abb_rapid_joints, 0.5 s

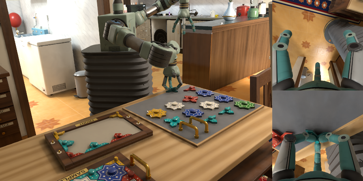R joints 72 45 -93 132 -143 106 73, 349 -178 18, 0 0 -100, -95 31 0, 10, tips 0 -14 132, 10 6 131, -12 7 131. L joints 118 50 -95 112 -109 122 -68, 420 244 299, 0 0 -100, 0 -100 0, 142, tips 0 82 147, 71 -41 147, -71 -41 147. Torso joints 341. Base. Camera 395 -1505 507, -18 92 -34, 98 17 -6
T_ROB_R: MoveAbsJ [72.4,45.2,-92.6,132.2,-143.1,105.5,72.5], vmax, fine, tool0;
T_ROB_R: g_MoveTo 10.3;
T_ROB_R: Set_thumb [0.0,-14.1,131.5];
T_ROB_R: Set_index [10.3,6.2,131.4];
T_ROB_R: Set_middle [-11.6,6.6,131.5];
T_ROB_L: MoveAbsJ [118.0,49.8,-94.7,112.4,-109.0,122.0,-68.3], vmax, fine, tool0;
T_ROB_L: g_MoveTo 142.1;
T_ROB_L: Set_thumb [0.0,82.0,146.6];
T_ROB_L: Set_index [71.1,-41.0,146.5];
T_ROB_L: Set_middle [-71.1,-41.0,146.5];
Set_torso [340.6];
Set_base [0.0,0.0,0.0];

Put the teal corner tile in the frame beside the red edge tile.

T_ROB_R: MoveAbsJ [74.7,47.2,-91.0,133.8,-140.4,107.1,71.9], vmax, fine, tool0;
T_ROB_R: g_MoveTo 0.0;
T_ROB_R: Set_thumb [0.0,-9.2,129.2];
T_ROB_R: Set_index [3.8,1.6,127.4];
T_ROB_R: Set_middle [-4.1,2.3,127.3];
T_ROB_L: MoveAbsJ [118.0,49.8,-94.6,112.5,-108.9,122.0,-68.2], vmax, fine, tool0;
Set_base [0.1,0.1,0.0];
